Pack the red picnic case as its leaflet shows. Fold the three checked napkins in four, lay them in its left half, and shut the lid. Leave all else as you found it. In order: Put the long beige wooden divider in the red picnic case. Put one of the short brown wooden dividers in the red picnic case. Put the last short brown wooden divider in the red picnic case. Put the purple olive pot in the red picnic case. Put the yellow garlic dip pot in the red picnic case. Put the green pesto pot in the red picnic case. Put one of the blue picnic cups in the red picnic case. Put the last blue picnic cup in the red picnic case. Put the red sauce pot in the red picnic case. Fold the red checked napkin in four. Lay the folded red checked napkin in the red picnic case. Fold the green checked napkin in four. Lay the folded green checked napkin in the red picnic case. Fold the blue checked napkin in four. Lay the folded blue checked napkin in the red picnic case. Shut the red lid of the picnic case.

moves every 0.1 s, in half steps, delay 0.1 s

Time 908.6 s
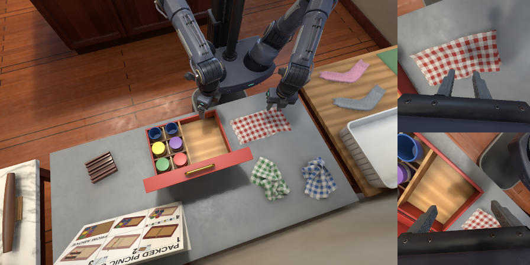C567 R505686358501600500540500592104e472612429 L579699360500600499600500499034e605614428

R455490503500484500500 L439528475501476498500
R470494502500490503500 L436530475498478499500
R488496503 L439532475498480499500
L439534475501480498500
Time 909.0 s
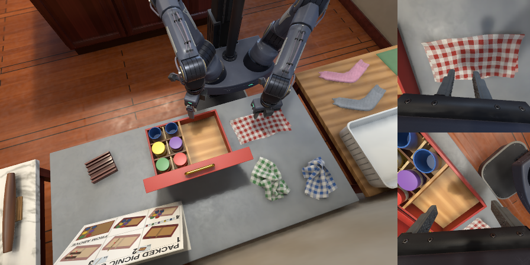C567 R496684358500600500530500595104e469612431 L565706354502600500598498517034e594619419

R500498503500500500500 L442532477501482498500
L443532478498482499500
L452532483498484499500
L466532488498488499500
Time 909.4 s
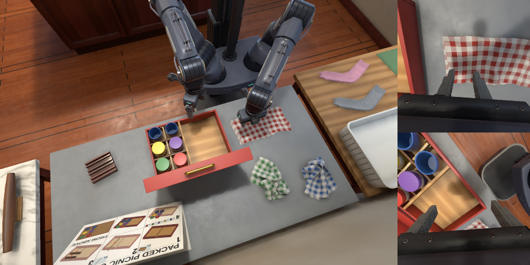C567 R495684359500600500530499595104e469613431 L553713348503600501595497531034e584626412

L482534494
L491534498499498502500
L497534500
L499534502
